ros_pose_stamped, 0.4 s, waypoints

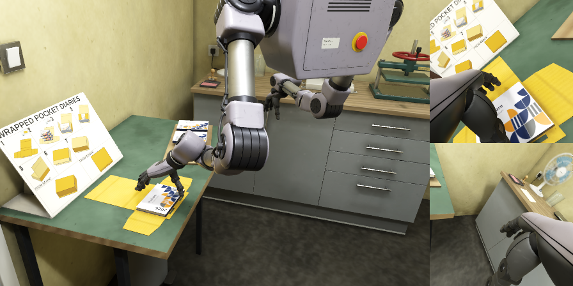R 572 -246 946, 0 0 -100, 100 0 0, 96, tips 15 -12 123, 26 105 124, 5 106 125, -16 106 122, -40 102 103. L 184 395 887, 0 0 -100, -68 -74 -1, 96, tips 15 21 118, 27 -114 119, 5 -115 121, -17 -115 116, -41 -110 98. Base. Camera -738 595 1518, 83 -34 -44, -37 -93 3
right_pose: {position: {x: 0.5723, y: -0.2457, z: 0.9459}, orientation: {x: -0.707, y: -0.707, z: 0.000, w: 0.001}}
right_gripper: {position: 0.0960}
right_thumb: {thumb_x: 0.0150, thumb_y: -0.0121, thumb_z: 0.1231}
right_index: {index_x: 0.0259, index_y: 0.1054, index_z: 0.1244}
right_middle: {middle_x: 0.0050, middle_y: 0.1063, middle_z: 0.1253}
right_ring: {ring_x: -0.0161, ring_y: 0.1062, ring_z: 0.1217}
right_little: {little_x: -0.0397, little_y: 0.1020, little_z: 0.1032}
left_pose: {position: {x: 0.1839, y: 0.3948, z: 0.8867}, orientation: {x: -0.932, y: 0.363, z: -0.001, w: 0.003}}
left_gripper: {position: 0.0960}
left_thumb: {thumb_x: 0.0150, thumb_y: 0.0208, thumb_z: 0.1181}
left_index: {index_x: 0.0269, index_y: -0.1144, index_z: 0.1192}
left_middle: {middle_x: 0.0050, middle_y: -0.1152, middle_z: 0.1206}
left_ring: {ring_x: -0.0170, ring_y: -0.1149, ring_z: 0.1164}
left_little: {little_x: -0.0415, little_y: -0.1099, little_z: 0.0977}
base: {forward: 0.0000, left: 0.0000, turn_left: 0.000}

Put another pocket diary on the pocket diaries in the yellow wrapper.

right_pose: {position: {x: 0.5733, y: -0.2464, z: 0.9464}, orientation: {x: -0.707, y: -0.707, z: 0.000, w: 0.000}}
right_thumb: {thumb_x: 0.0150, thumb_y: -0.0120, thumb_z: 0.1231}
left_pose: {position: {x: 0.3218, y: 0.3130, z: 0.9244}, orientation: {x: -0.823, y: 0.568, z: -0.001, w: 0.003}}
left_thumb: {thumb_x: 0.0155, thumb_y: 0.0203, thumb_z: 0.1180}
left_index: {index_x: 0.0272, index_y: -0.1143, index_z: 0.1192}
left_middle: {middle_x: 0.0050, middle_y: -0.1154, middle_z: 0.1203}
left_ring: {ring_x: -0.0170, ring_y: -0.1152, ring_z: 0.1160}
left_little: {little_x: -0.0414, little_y: -0.1093, little_z: 0.0982}
